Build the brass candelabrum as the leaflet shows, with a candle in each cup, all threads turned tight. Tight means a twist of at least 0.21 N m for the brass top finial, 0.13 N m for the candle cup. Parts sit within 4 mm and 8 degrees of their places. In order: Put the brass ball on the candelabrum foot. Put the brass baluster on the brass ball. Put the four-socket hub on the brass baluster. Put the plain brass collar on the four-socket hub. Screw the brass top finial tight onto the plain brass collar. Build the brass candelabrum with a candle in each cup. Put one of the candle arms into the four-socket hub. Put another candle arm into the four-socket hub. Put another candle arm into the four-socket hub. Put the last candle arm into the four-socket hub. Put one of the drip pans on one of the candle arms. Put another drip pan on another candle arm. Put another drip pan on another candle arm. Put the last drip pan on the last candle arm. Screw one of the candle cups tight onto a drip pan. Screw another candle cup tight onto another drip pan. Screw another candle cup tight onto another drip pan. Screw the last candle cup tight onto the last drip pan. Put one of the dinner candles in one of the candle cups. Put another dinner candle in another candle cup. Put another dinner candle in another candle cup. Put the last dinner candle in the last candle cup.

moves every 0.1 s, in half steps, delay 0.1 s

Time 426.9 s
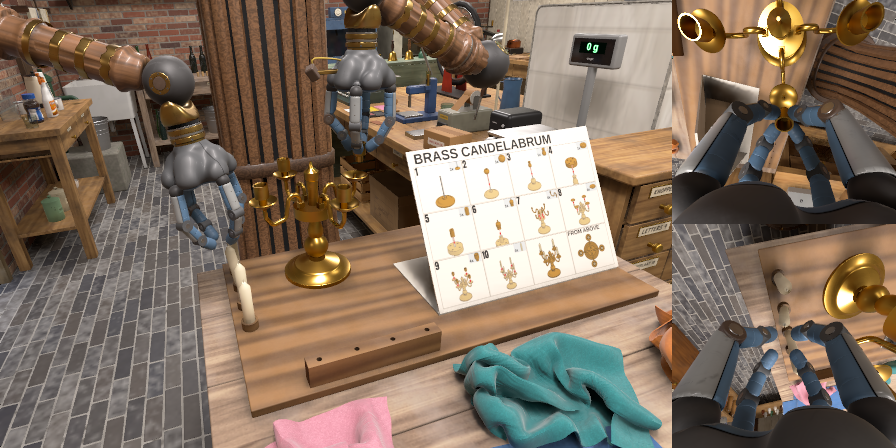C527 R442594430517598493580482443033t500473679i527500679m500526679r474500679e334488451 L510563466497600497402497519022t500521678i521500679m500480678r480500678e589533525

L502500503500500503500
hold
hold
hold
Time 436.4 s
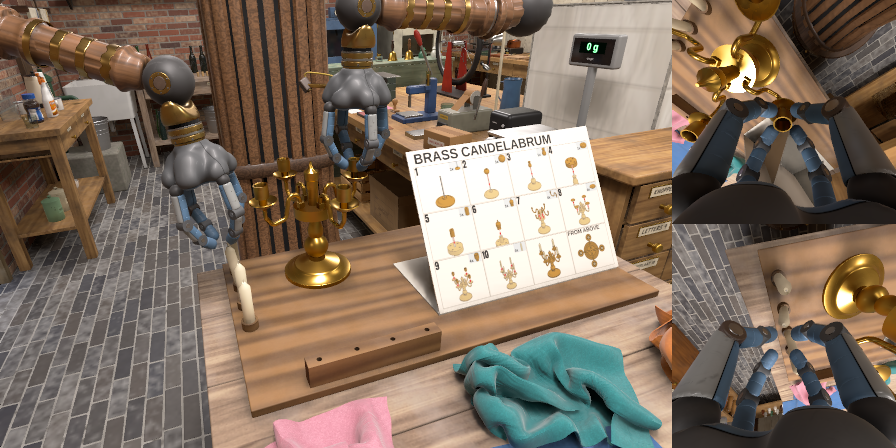C527 R442594430517598493580482443033t500473679i527500679m500526679r474500679e334488451 L507571464496600498449500586033t500527679i526500679m500474679r474500679e602506513

L500500503503396500500e474560523
L500500503503404500500
L500500503501440502500
hold
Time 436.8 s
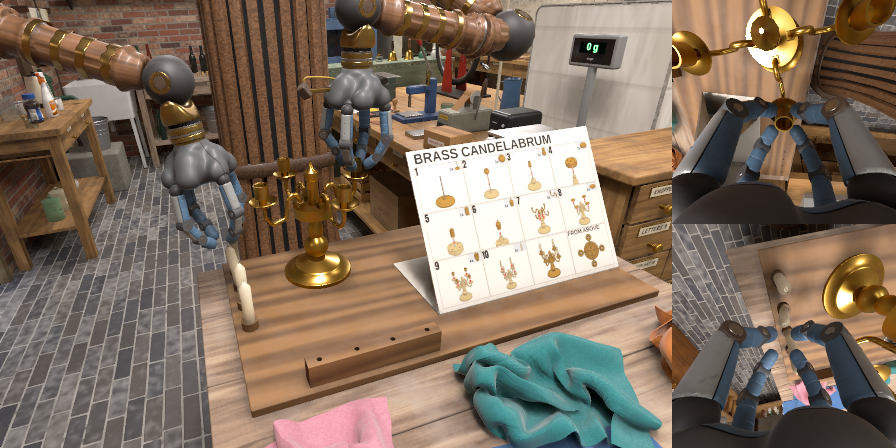C527 R442594430517598493580482443033t500473679i527500679m500526679r474500679e334488451 L507571464496600498403497525033t500527679i526500679m500474679r474500679e597520519

hold
hold
L502498503t500496500i495500500m500504500r505500500
hold
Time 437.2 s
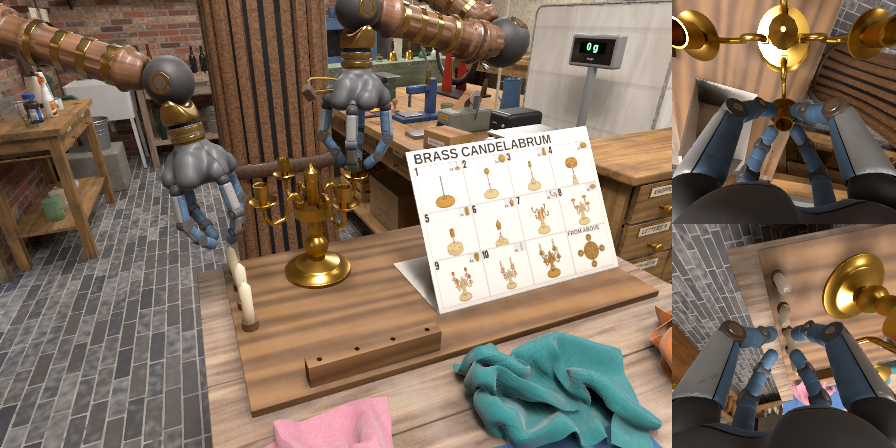C527 R442594430517598493580482443033t500473679i527500679m500526679r474500679e334488451 L507571464496600498401497516033t500527679i526500679m500474679r474500679e596522520

Lt500496500i495500500m500504500r505500500
Lt500496500i499500500m500505500r506500500
Lt500501500m500505500r505500500
Lt500501500m500505500r501500499
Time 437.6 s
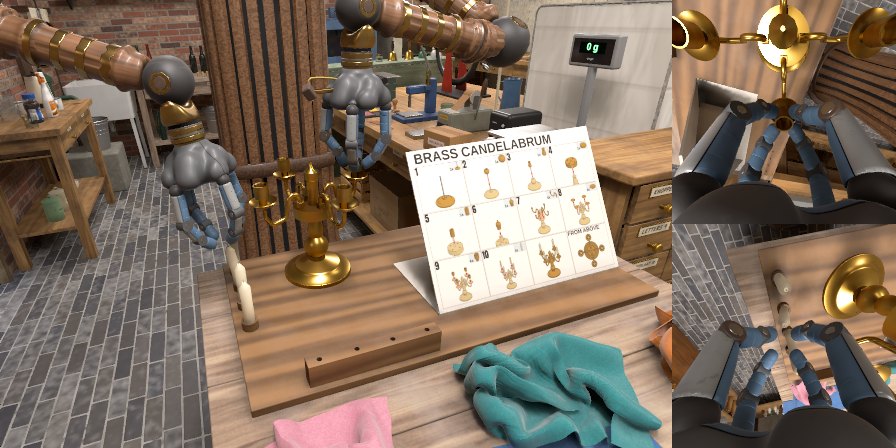C527 R442594430517598493580482443033t500473679i527500679m500526679r474500679e334488451 L507571464496600498401497517025t500523679i523500680m500479679r479500680e596521520

Lt500497498i493500497m500504498r505500497
Lt500492496i488500494m500509494r510500494
Lt500488495i483500492m500513492r516499492
Lt500492497i488500495m500509495r511499495
L501500502499522498500i489500495r511500495e509480489
L501500502497564500500
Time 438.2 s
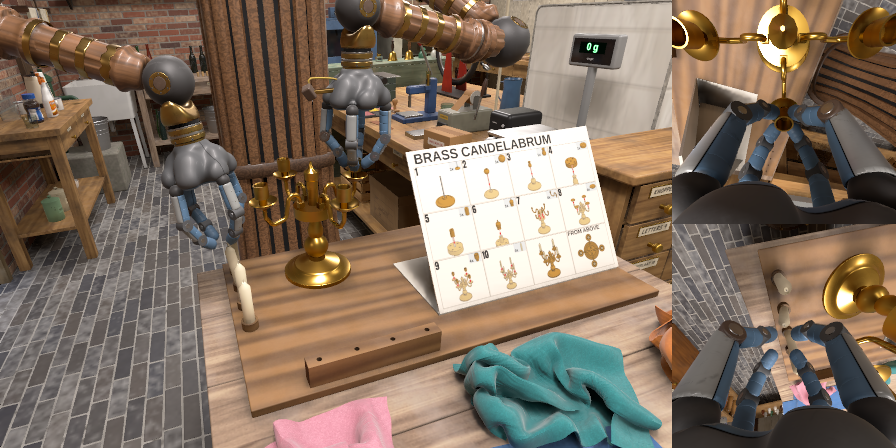C527 R442594430517598493580482443033t500473679i527500679m500526679r474500679e334488451 L507571464496600498402497519022t500522679i522499679m500480678r480500679e596521520

L502500503496594498500i488501494m500510495r512500494e525440473
L502498503496602498500t500492496i487501493m501512494r514500493
L501498502498602497500t500490495i484501492m501514492r516499491e519436472
L500498503498602497500
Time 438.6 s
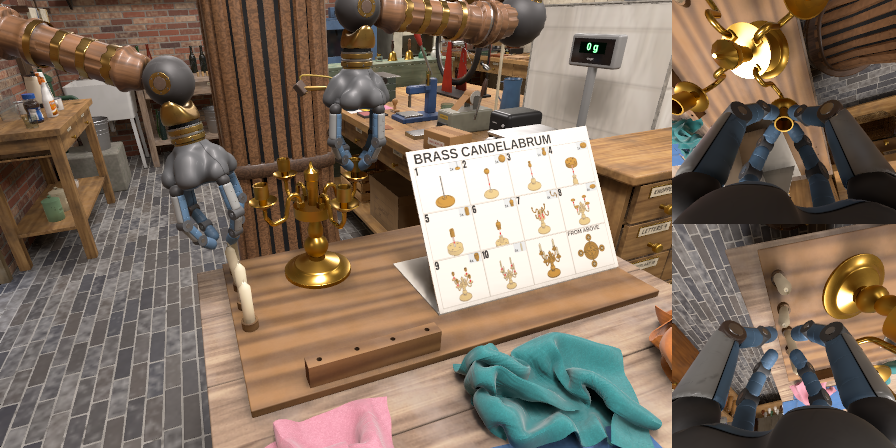C527 R442594430517598493580482443033t500473679i527500679m500526679r474500679e334488451 L507571464496600497436500577022t500522679i522499679m500480678r481500679e601510515

L501498504496602498500e514438475
L502500503497602500500
L502498503497602500500e508440477
L502498503496602498500
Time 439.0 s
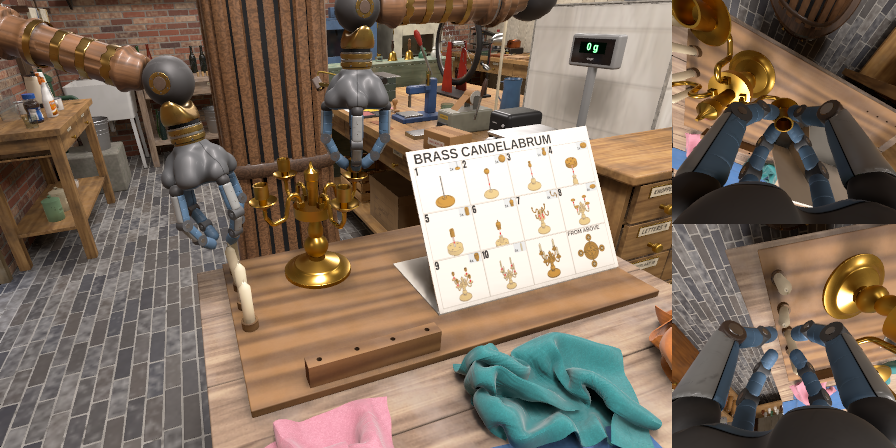C527 R442594430517598493580482443033t500473679i527500679m500526679r474500679e334488451 L507571464496600497509503600022t500521679i522499679m500480678r481500679e604497509

L502498503496600498500
L502498503498598497500e498448477
L502498503496596498500m500513493
L502498503496598498500e499448481
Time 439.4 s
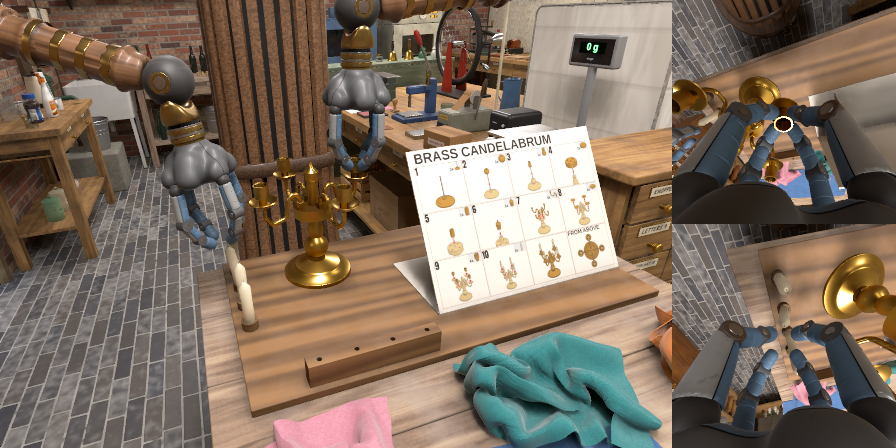C527 R442594430517598493580482443033t500473679i527500679m500526679r474500679e334488451 L507571464497600497575504566022t500521678i522499679m500480678r481500679e605485504

L502498503496598498500
L502498503498598497500
L501498504498598497500e493450480
L502498503496598498500m501514493r515499492
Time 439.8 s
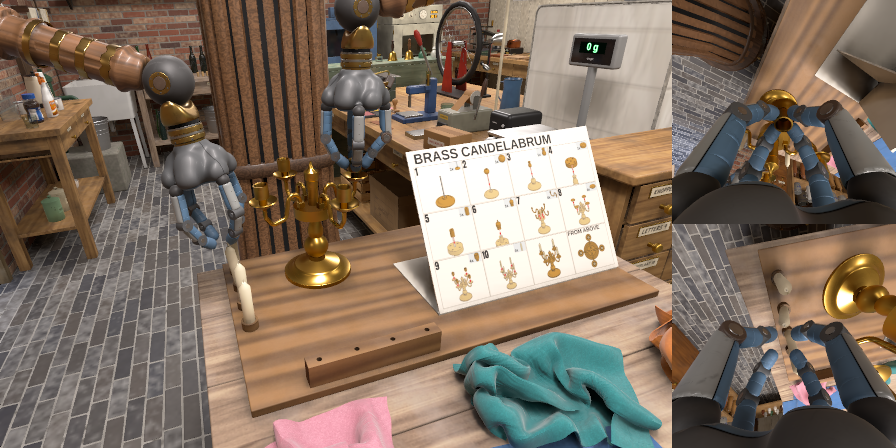C527 R442594430517598493580482443033t500473679i527500679m500526679r474500679e334488451 L507571464496600498600504497022t500521678i521498679m499480678r481500679e604474500

L502498503496598498500
L503498505496598498500e490458485
L503498505496596498500
L502498503496596498500
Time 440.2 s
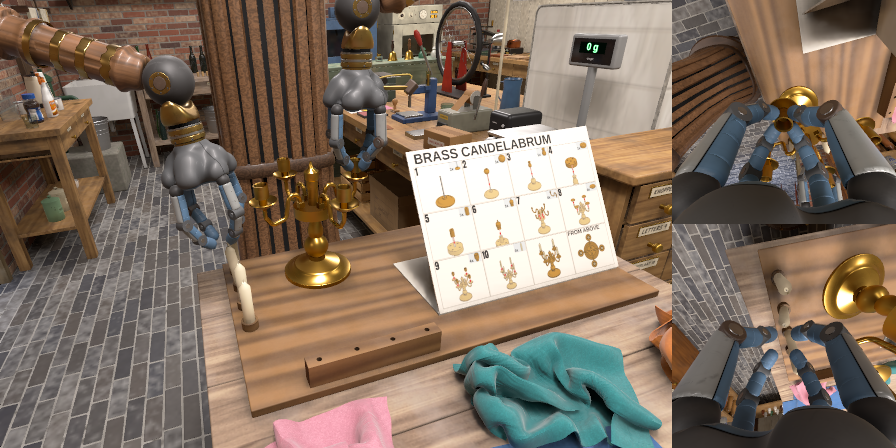C527 R442594430517598493580482443033t500473679i527500679m500526679r474500679e334488451 L507571464496600497571501429022t500521678i521498679m499479678r480499679e602464497

L502498503498598497500e483462483
L502498503496598498500
L503498505496598498500e486458488
L503498505496598498500
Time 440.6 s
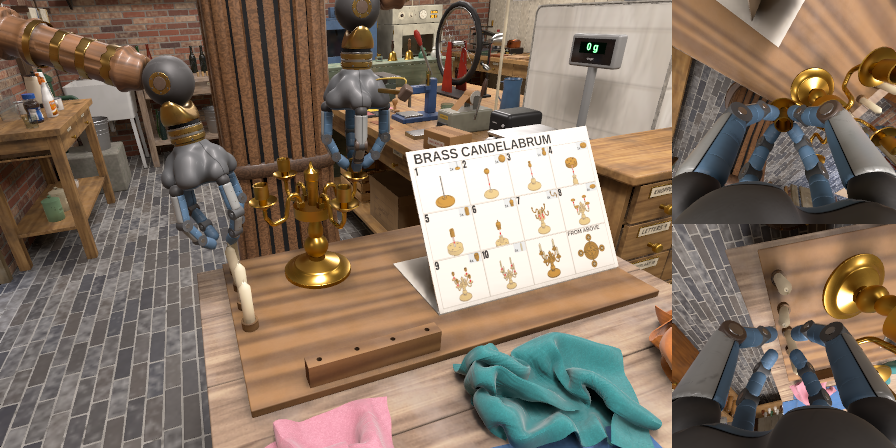C527 R442594430517598493580482443033t500473679i527500679m500526679r474500679e334488451 L507571464496600498504498400022t500521678i521498679m499480678r480500679e599456494

L502498503496598498500
L502498503496598498500e481466487
L502498503496582498500
L502498503499544498500t499491495m502513493r516497491
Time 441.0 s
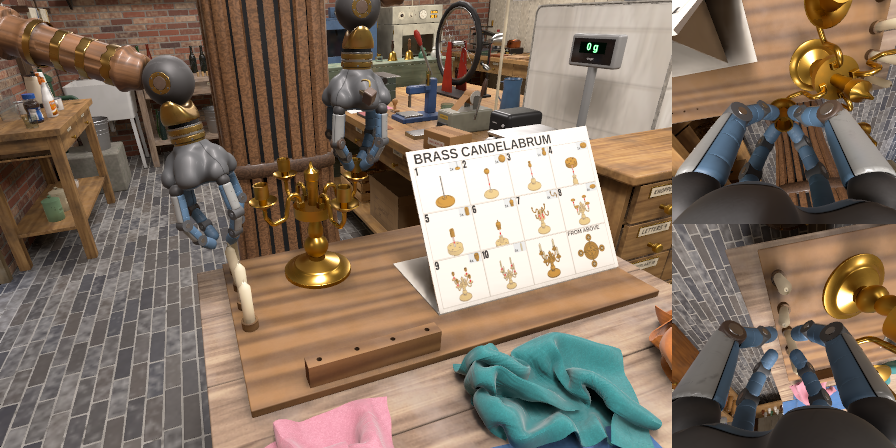C527 R442594430517598493580482443033t500473679i527500679m500526679r474500679e334488451 L507571464496600497436495423022t500521679i521499679m499480678r480500679e596447491

hold
Lt499492495i486502492m502511494r514497492
Lt499491495i485502492m501512494r515498492
Lt500495497i491501495m501507496r509499495
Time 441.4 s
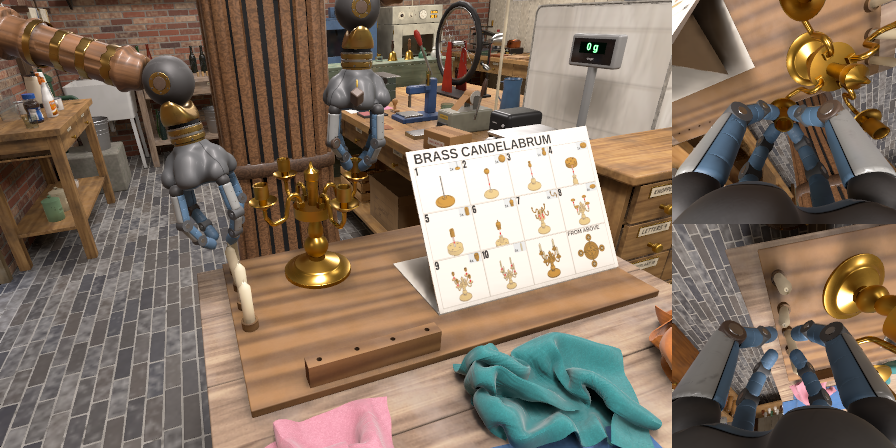C527 R442594430517598493580482443033t500473679i527500679m500526679r474500679e334488451 L507571464496600498428496431022t500521678i521499679m500480678r481499679e595445490

Lt500499500i498500500m500501500r502500500
L502498503500498500500t500501500i501500500m500499500r499500500
L502498503500496500500t500501500i501500500m500498500r498500500
L502500503500492500500t500502499i502500499m500498499r498500499
L502500503500482500500t500502500i502500500m500497500r498500500
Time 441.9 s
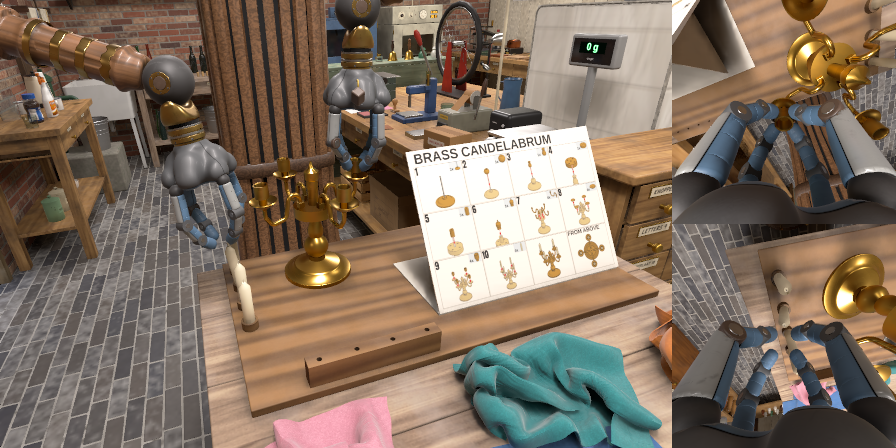C527 R442594430517598493580482443033t500473679i527500679m500526679r474500679e334488451 L507571464496600498429496430025t500523679i523499680m500478679r479500679e595445490

L500498503500462500500t500503500i503499500m500497500r497500500
L500498503501434502500e509524506
L501500504502414503500t500501500i502500500
L502500503502406503500m500499500r498500500e516536513
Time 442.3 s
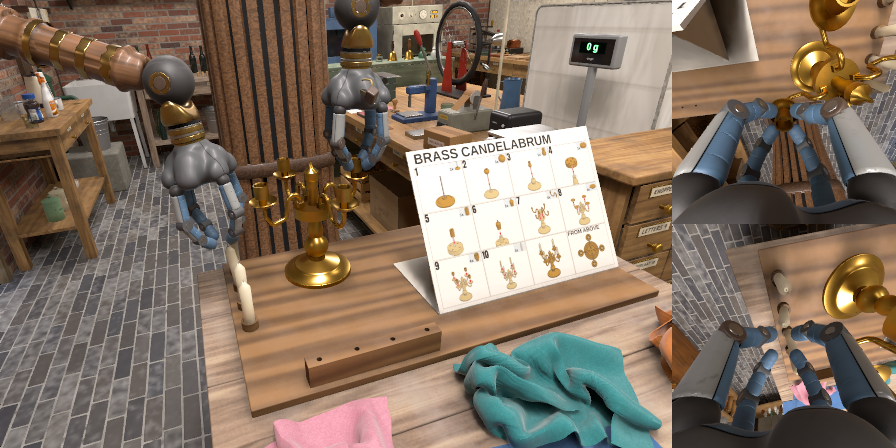C527 R442594430517598493580482443033t500473679i527500679m500526679r474500679e334488451 L507571464496600498453496412031t500526679i526499679m500476678r476500679e596448491

L501500504504404502500m500499500
L501500504504404502500
L500498503502406503500i500501500e512536511
L502500503502406503500
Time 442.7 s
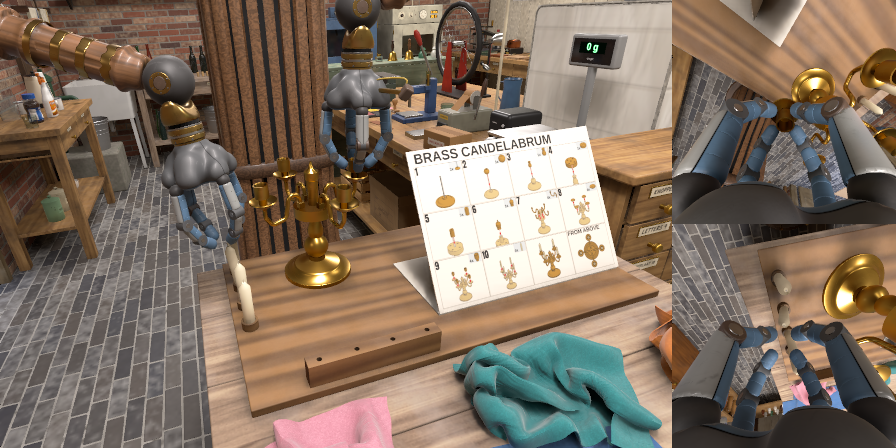C527 R442594430517598493580482443033t500473679i527500679m500526679r474500679e334488451 L507571464496600498524499403032t500526679i527499679m500475678r474500679e600457494

L502500503504404502500
L501500504504404502500e508540511
L501498502504402502500
L501498502504400502500
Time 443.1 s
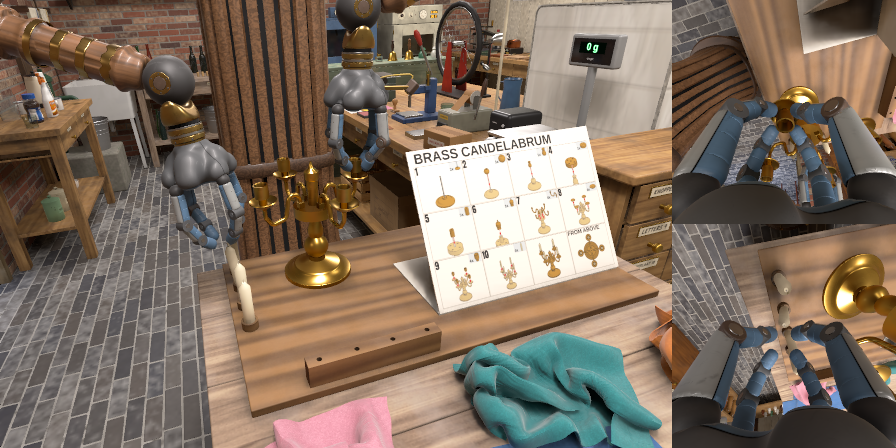C527 R442594430517598493580482443033t500473679i527500679m500526679r474500679e334488451 L507571464496600498582502443033t500526679i527500679m500474678r474500679e603465498

L501500504504400502500e505546514
L500500503503400500500
L501500502503400500500
L500500503502400503500e507548520
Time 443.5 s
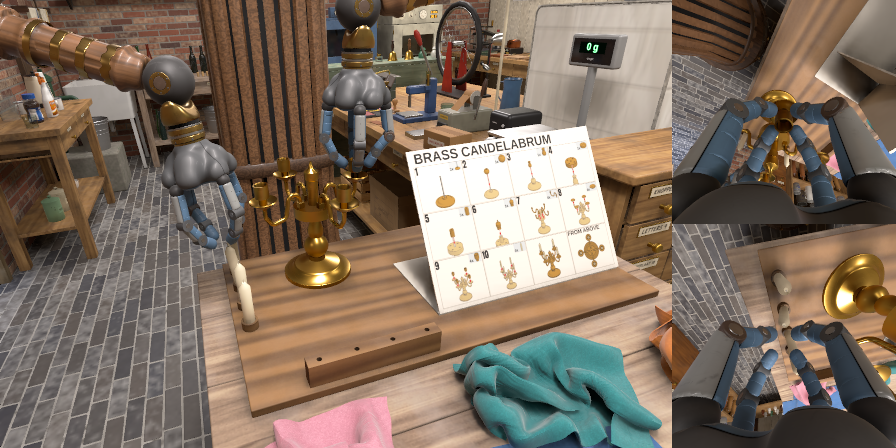C527 R442594430517598493580482443033t500473679i527500679m500526679r474500679e334488451 L507571464496600498599504516033t500526679i527500679m500474678r474500679e604475501

L501500504502400503500
L502500503504400502500
L501500504504402502500e498552518
L500500503504402502500
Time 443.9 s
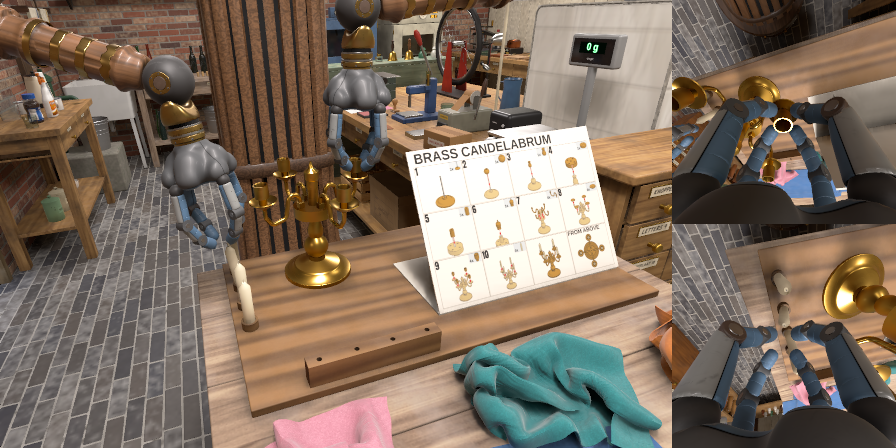C527 R442594430517598493580482443033t500473679i527500679m500526679r474500679e334488451 L507571464496600498559504580033t500526679i527500679m500474678r474500679e605487506

L501498502504400502500e494552519
L501498502502400503500
L500500503501400502500
L501500504503400500500e485556520
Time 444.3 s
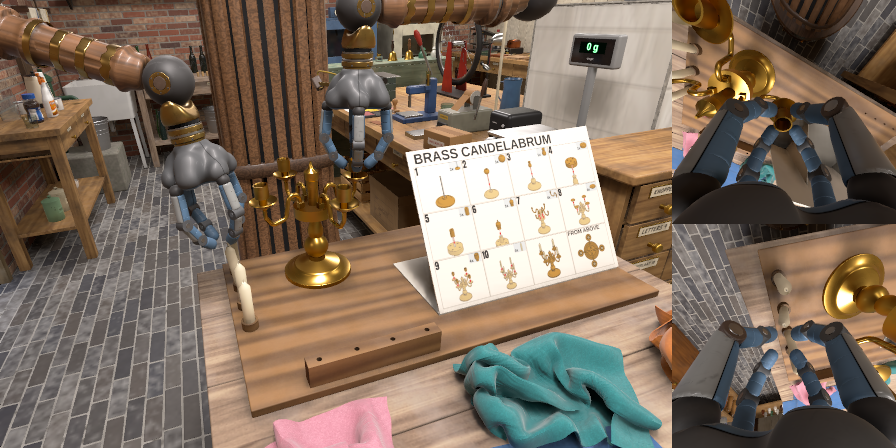C527 R442594430517598493580482443033t500473679i527500679m500526679r474500679e334488451 L507571464496600498488502599033t500526679i527500679m500474678r474500679e604499510

L501500504504398502500
L501500502504396502500e482558523
L500500503504396502500
L500498503503398500500
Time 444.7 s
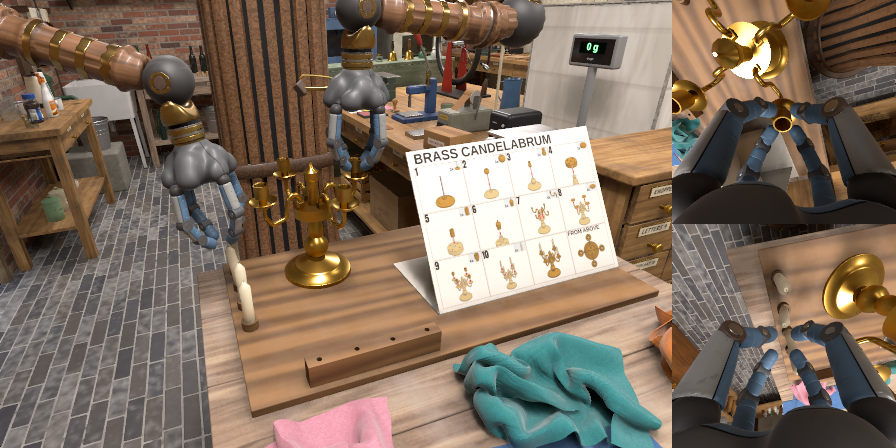C527 R442594430517598493580482443033t500473679i527500679m500526679r474500679e334488451 L507571464496600498421498561033t500526679i527500679m500474678r474500679e600512516

L501500504501432502500e480540517
L502500503500474500500
hold
hold
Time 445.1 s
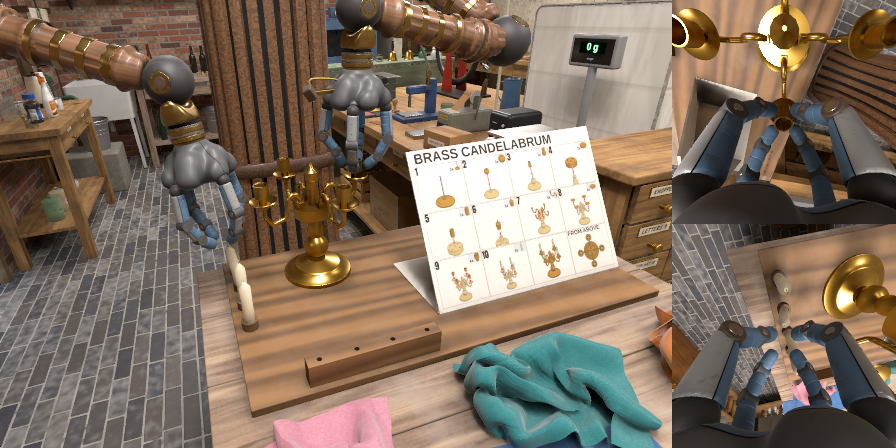C527 R442594430517598493580482443033t500473679i527500679m500526679r474500679e334488451 L507571464496600498401496515033t500526679i527500679m500474678r474500679e597521520

Lt500499500i497500499m500501500r502500499
Lt500495500i494500499m500504500r506500499
Li494500500r505500500
Lt500495500i495500500m500504500r504500500
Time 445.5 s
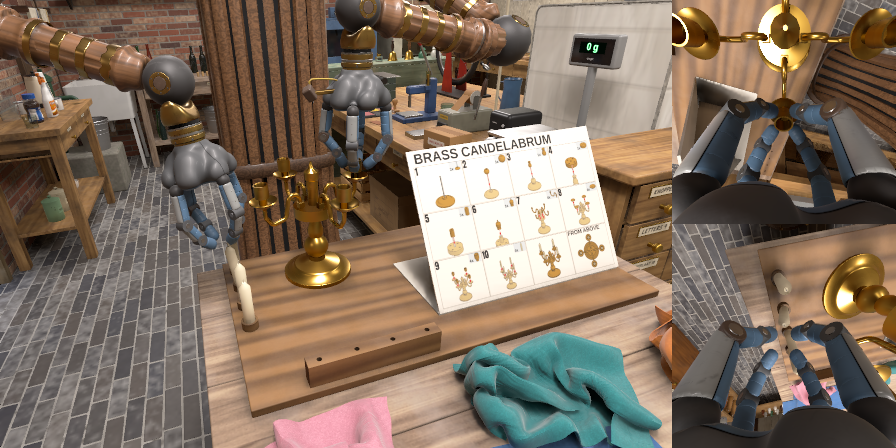C527 R442594430517598493580482443033t500473679i527500679m500526679r474500679e334488451 L507571464496600498401497515028t500524679i524500679m500476679r477500678e597521519

Lt500501500i501500500m500504500r504500500
Lm500505500r505500500
Lt500497499i494500498m500502499r503500499
Lt500492497i489500496m500507496r507500496
L500500503500502500500t500491497i487500495m500508495r508500495
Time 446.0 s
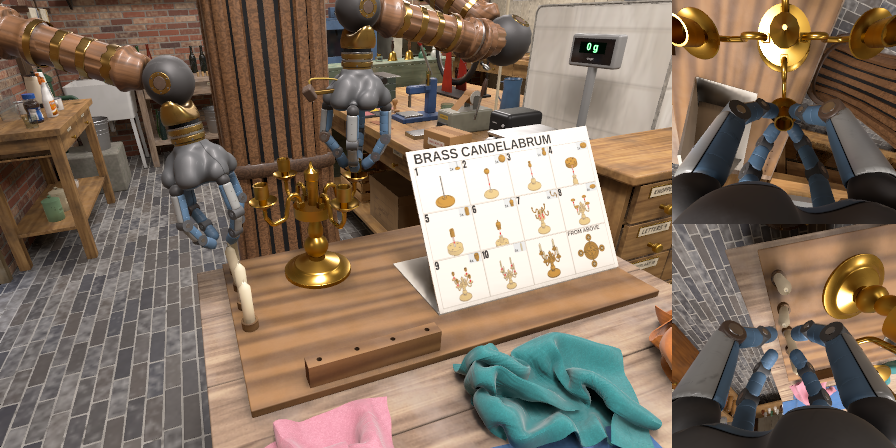C527 R442594430517598493580482443033t500473679i527500679m500526679r474500679e334488451 L507571464496600498401497515025t500523679i523500680m500479679r480500679e597521519

L500500503497534500500t500492496i487500494m500510495r510500494
L501498502496576498500e522450480
L502498503496598498500t500492496i487501493m501511494r511500494
L502498503496604498500t500491495i485502492m501512493r513500493e524432471
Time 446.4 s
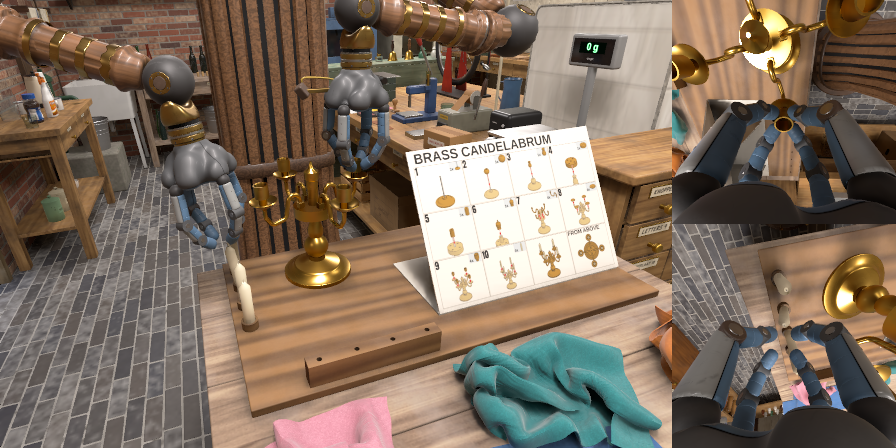C527 R442594430517598493580482443033t500473679i527500679m500526679r474500679e334488451 L507571464497600497414499551022t500521679i522499679m499480678r480500679e599516517

L502498503496604498500t500490495i484502491m501514492r514499492
L502498503498602497500
L501498504499602498500i484502492e514438475
L502498503497600500500m501513493
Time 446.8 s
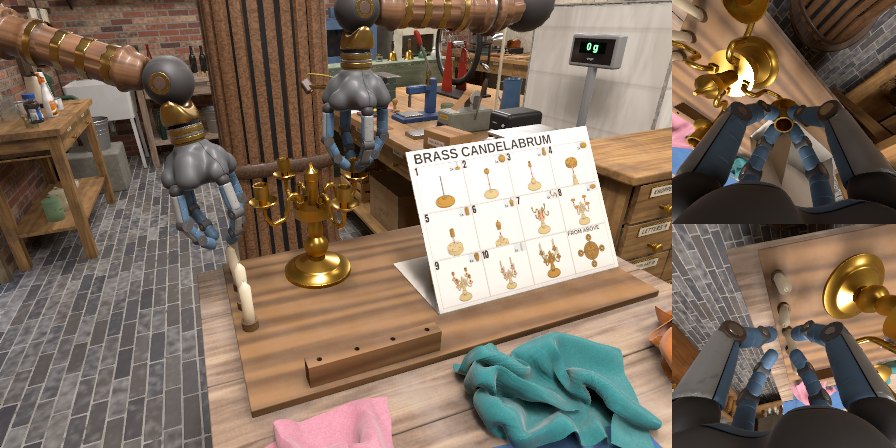C527 R442594430517598493580482443033t500473679i527500679m500526679r474500679e334488451 L507571464497600497475502597022t500521679i521499679m499480678r480500678e603502511

L502496503496598498500
L502498503496598498500e503444476
L502498503498598497500
L502498503498598497500
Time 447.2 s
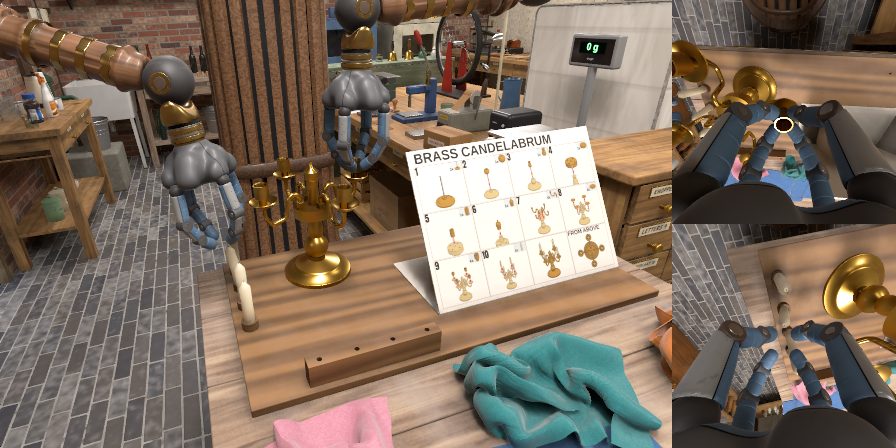C527 R442594430517598493580482443033t500473679i527500679m500526679r474500679e334488451 L507571464496600497549504587022t500521679i521499679m499479678r480499678e605490507

L502496503496598498500e498448480
L502498503496598498500
L502498503496598498500r514498492e493450480
L501496504496598498500
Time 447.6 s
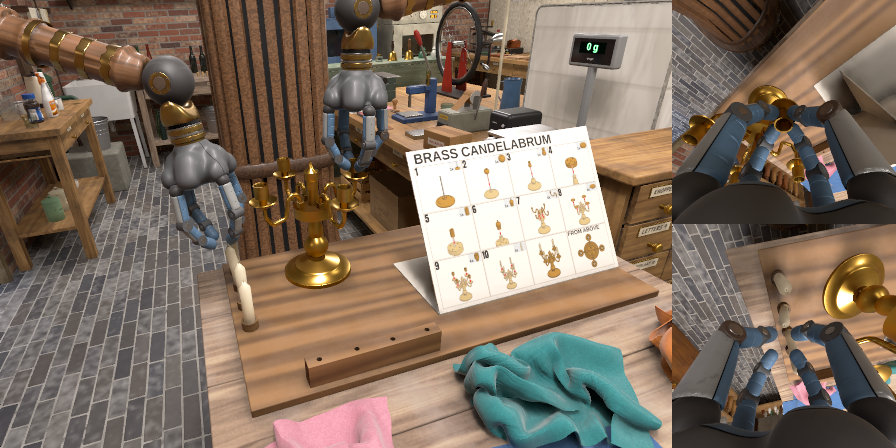C527 R442594430517598493580482443033t500473679i527500679m500526679r474500679e334488451 L507571464496600497595504531022t500521679i521498679m499479678r480499678e605478502

L501498504496598498500
L502498503498598497500e492452481
L502496503498598497500
L502498503496598498500e490458485
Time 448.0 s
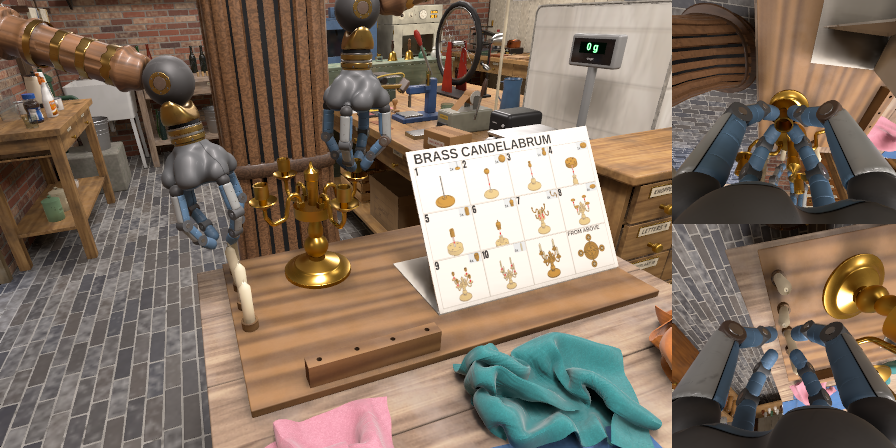C527 R442594430517598493580482443033t500473679i527500679m500526679r474500679e334488451 L507571464496600497590502457022t500521679i521498679m499479678r480499678e603468498

L503498505496598498500
L502496503496598498500e487454485
L501498504496598498500t499490495m503513493r514497493
L501498504496598498500
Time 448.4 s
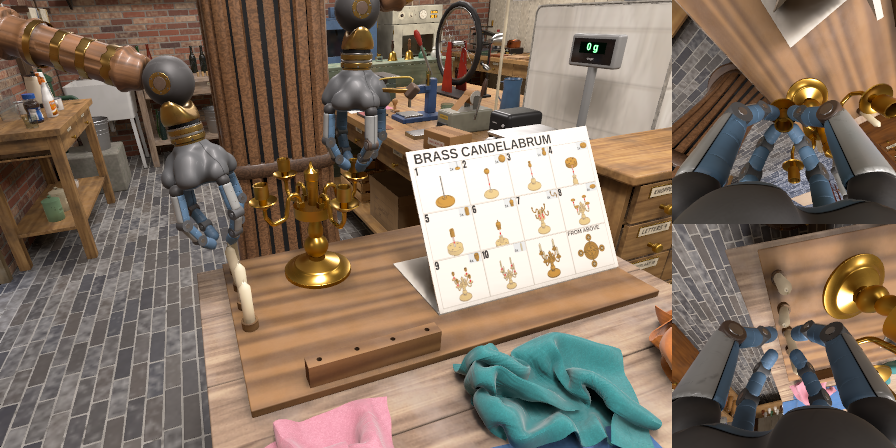C527 R442594430517598493580482443033t500473679i527500679m500526679r474500679e334488451 L507571464496600497537499407022t500521679i521498679m499479678r480499678e600458495

L503498505496598498500e484464487
L502496503496598498500
L502498503496598498500t499490494i484503491
L502498503496598498500t499490494e478464486
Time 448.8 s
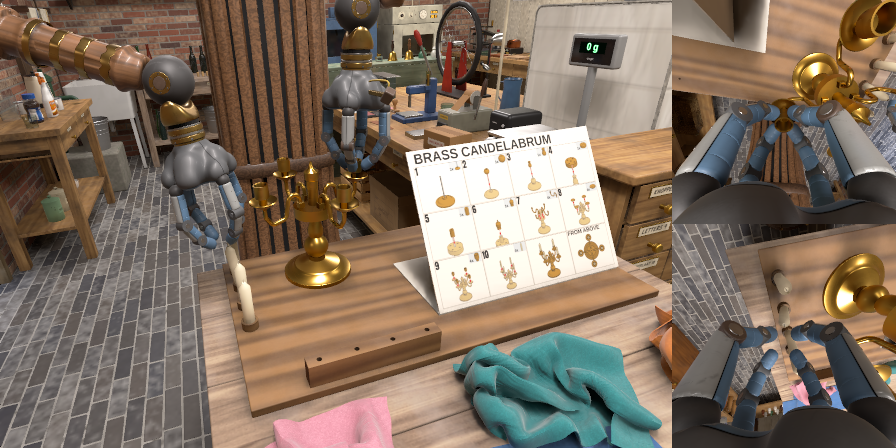C527 R442594430517598493580482443033t500473679i527500679m500526679r474500679e334488451 L507571464496600497464496407022t500521679i521499679m499479678r480499679e597450492

L502498503496576498500t499490494
L502496503499536498500t499490495
Lt499490495i484502491
L502498503500500500500t498490495
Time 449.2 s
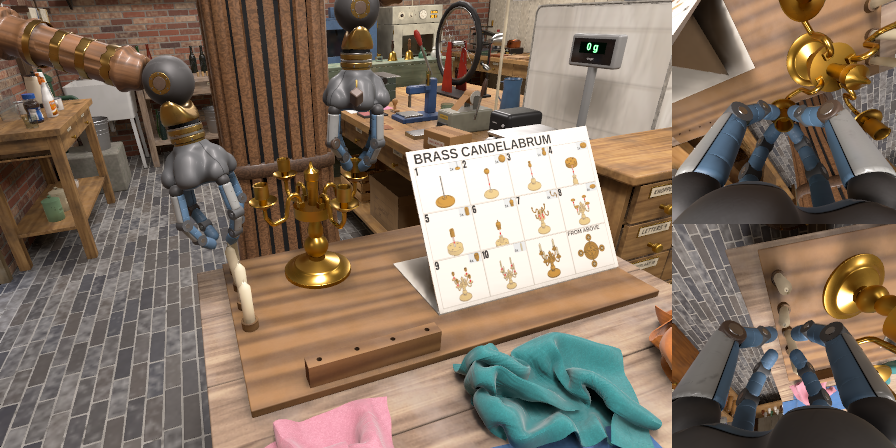C527 R442594430517598493580482443033t500473679i527500679m500526679r474500679e334488451 L507571464497600498427496432022t500521678i521499679m499480678r480499678e594444490

R502498503 Lt498489495
Lt499495498i492501496m501506497r507499497
Lt500500499i499500500m500501500r501500500
L501498504500496500500t500501500i501500500m500499500r499500500
Lt500502500i501500500m500498500r498500500
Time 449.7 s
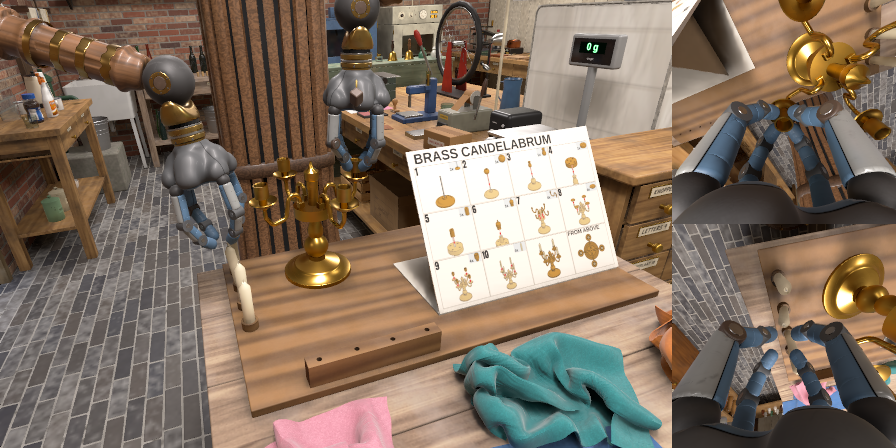C527 R442594430517598493580482443033t500473679i527500679m500526679r474500679e334488451 L507571464496600498427496432023t500522679i522499679m499479678r479499679e594444490

L502498503500490500500i502500499m500498499r498500499
L502498503501478502500t500502499i502500499m500497499r497500499
L502500503501456502500t500502500i503500500m500498500
L501500502501428502500t500502499i502500500
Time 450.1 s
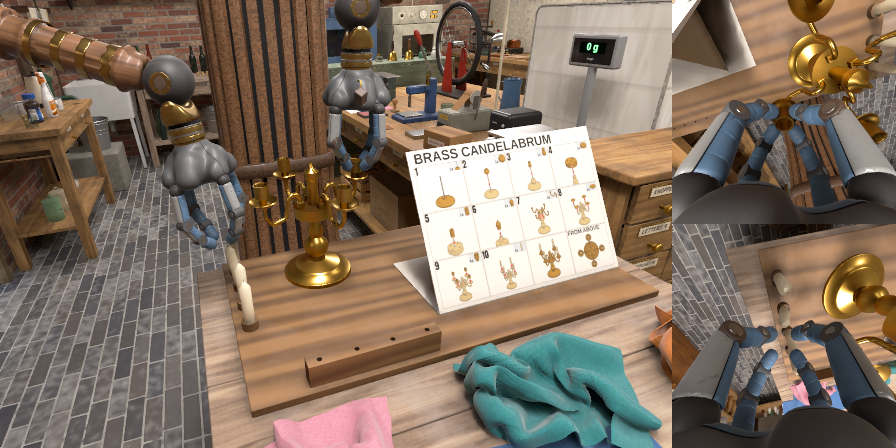C527 R442594430517598493580482443033t500473679i527500679m500526679r474500679e334488451 L507571464496600498434496425028t500524679i524499679m499477678r477499678e595445490

L500498503502410503500t500501500e514534510
L501500504504404502500i501500500r499500500
L501500504504404502500m500499501r499500501
L502500503502404503500i501501500e515538514
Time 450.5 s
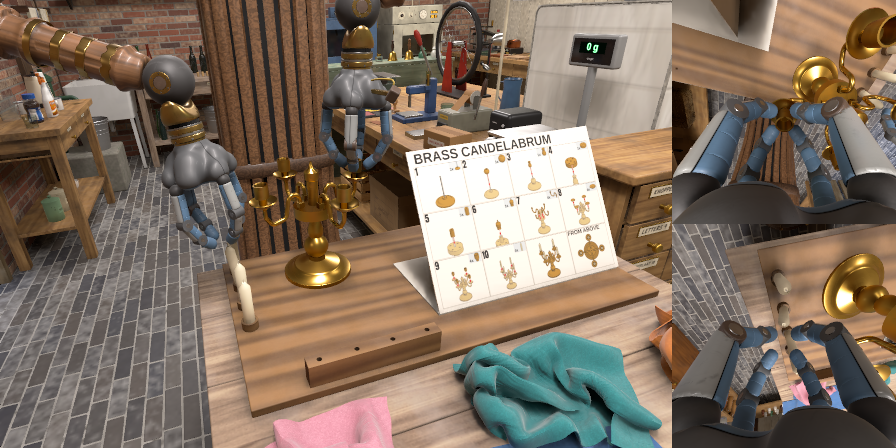C527 R442594430517598493580482443033t500473679i527500679m500526679r474500679e334488451 L507571464496600498491497400031t500526678i526499679m499475678r475499678e598452492

L501498502502404503500r499501501
L501500504504402502500m501499500
L502500503504402502500e508540511
L501500502504404502500
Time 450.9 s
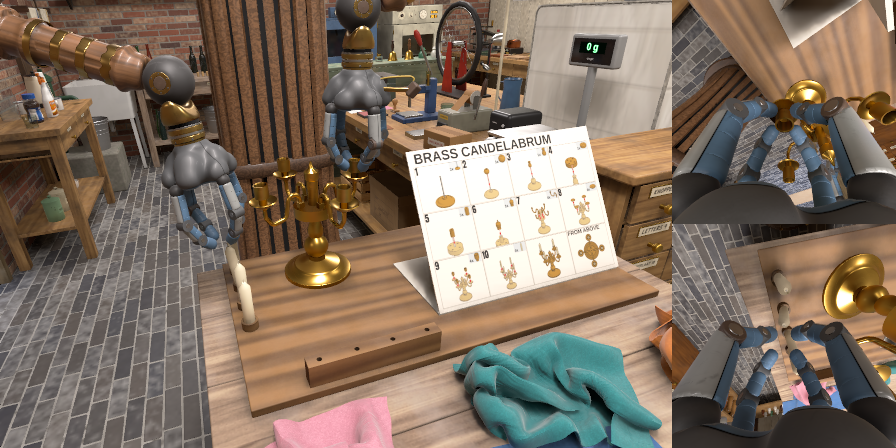C527 R442594430517598493580482443033t500473679i527500679m500526679r474500679e334488451 L507571464496600498561501420032t500526679i527500679m499474679r474500679e602461496

L500500503504404502500
L500498503503404500500e509542513
L501498504503404500500
L501500504502404503500e507542517
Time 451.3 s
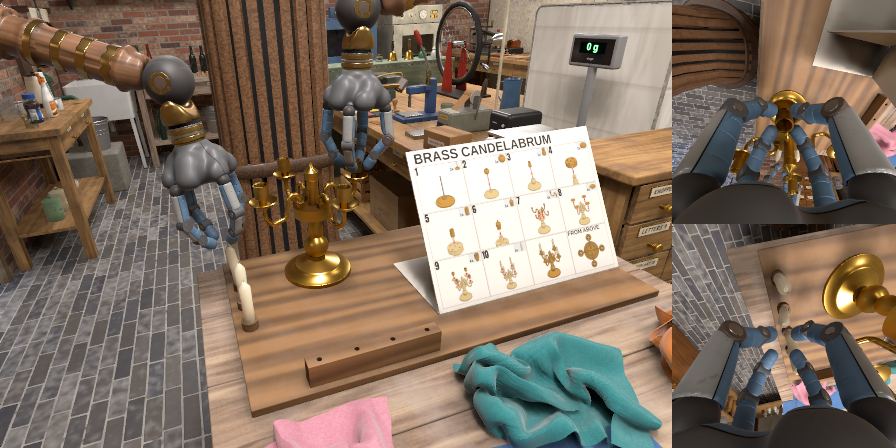C527 R442594430517598493580482443033t500473679i527500679m500526679r474500679e334488451 L507571464496600498598503482033t500526679i527500679m500474679r474500679e604470499

L502500503502404503500
L502500503504404502500
L500500503504402502500e498550514
L500500503504400502500
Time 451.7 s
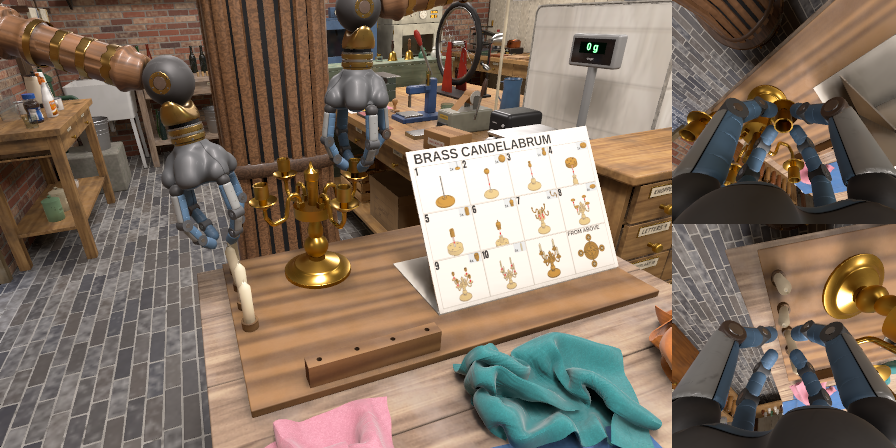C527 R442594430517598493580482443033t500473679i527500679m500526679r474500679e334488451 L507571464496600498585505553033t500526679i527500679m500474679r474500679e605481503

L501498502504400502500
L500500503504400502500e497552519
L500500503501400502500
L502500503501398502500
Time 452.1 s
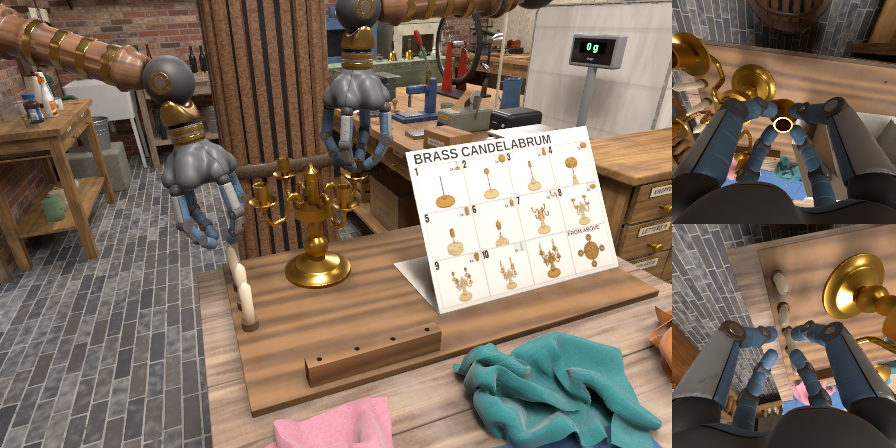C527 R442594430517598493580482443033t500473679i527500679m500526679r474500679e334488451 L507571464496600498524503597033t500526679i527500679m500474679r474500679e605492508

L502498503504398502500e491556521
L500498503504400502500
L500500503504400502500
L500500503504400502500e481560525
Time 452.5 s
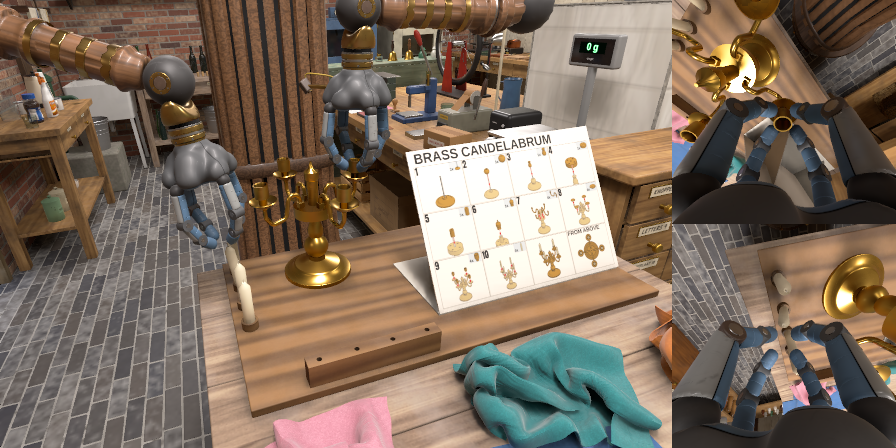C527 R442594430517598493580482443033t500473679i527500679m500526679r474500679e334488451 L507571464496600498449500586033t500526679i527500679m500474679r474500679e603505513

L501500504503400500500
L501500502500418500500e481546518
L501500504500458500500
hold
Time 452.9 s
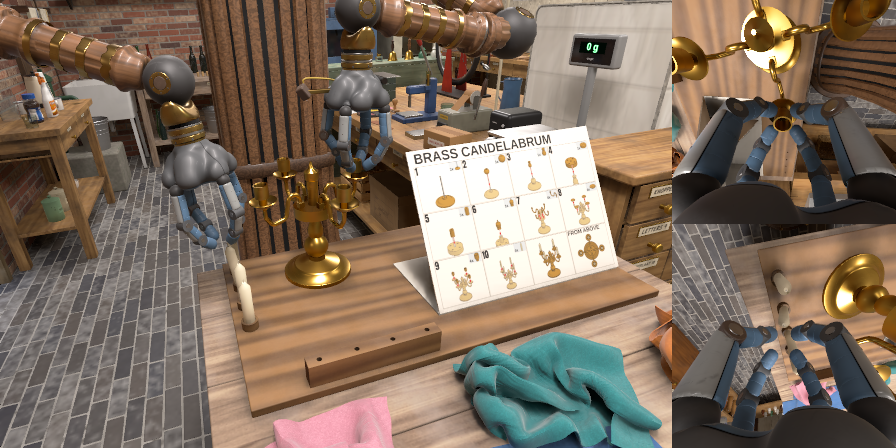C527 R442594430517598493580482443033t500473679i527500679m500526679r474500679e334488451 L507571464496600498405497532033t500526679i527500679m500474679r474500679e598518518

L501498502
hold
hold
Lt500498500i498500500m500502500r503500500
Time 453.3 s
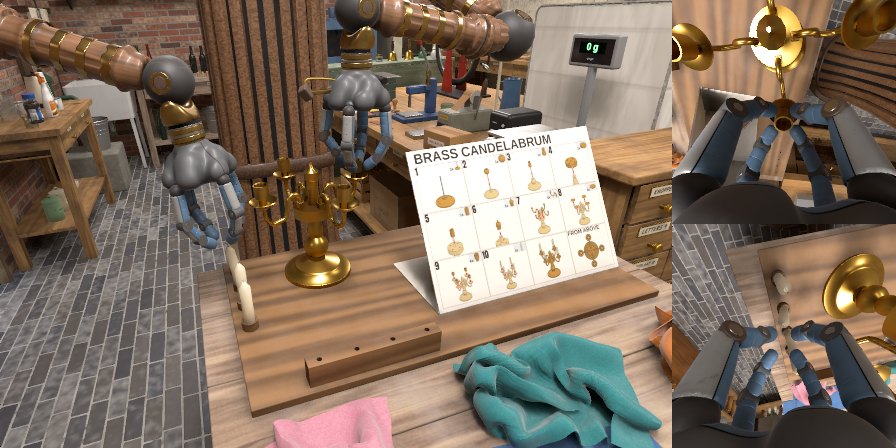C527 R442594430517598493580482443033t500473679i527500679m500526679r474500679e334488451 L507571464497600498404497527033t500526679i527500679m500474679r474500679e598518518

Lt500496500i495500500m500505500r506500500
Lt500496500
Lt500496501i495500500m500505500r506500500
Lt500501500i499500500m500505500r506500500
Lt500499499i498500499m500502499r502500499
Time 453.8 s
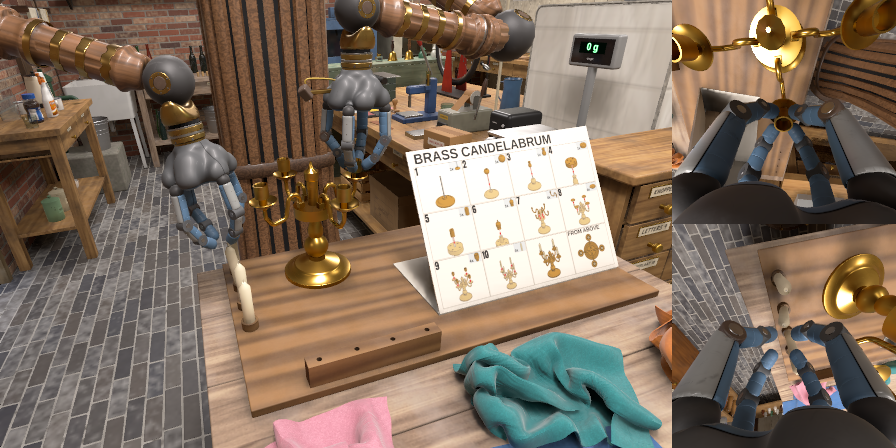C527 R442594430517598493580482443033t500473679i527500679m500526679r474500679e334488451 L507571464497600498404497527025t500522679i523500680m500478679r479500680e598518518

Lt500494497i491500496m500508496r509500495
Lt500489495i484500492m500514492r515500491
L500500503500504500500
L502500503499538498500i485500492
L502498503497580500500i485500492e521448478
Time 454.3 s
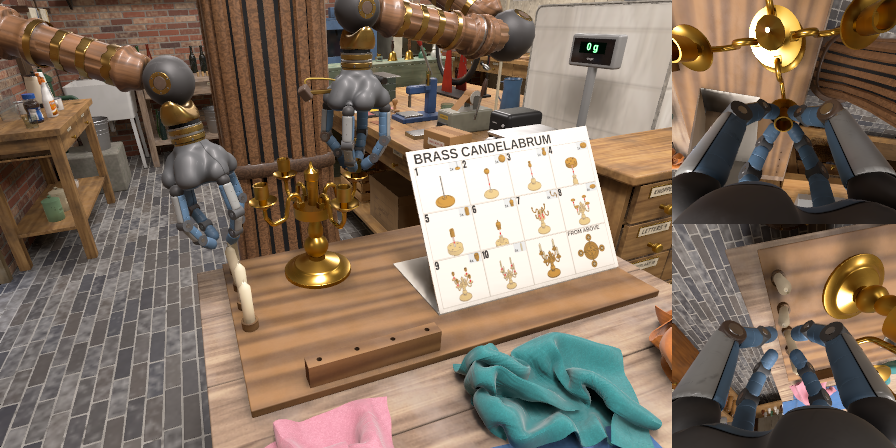C527 R442594430517598493580482443033t500473679i527500679m500526679r474500679e334488451 L507571464497600498404497529022t500521678i522500679m500480679r481500679e598518518

L501498502496600498500t500490495i483501491m500515492r516499491
L501498502496604498500t500489494i482501490m500517491r518499490e519434472
L501498504496604498500t500488493i481501489m501518489r519499488
L501498504497600500500e513440476
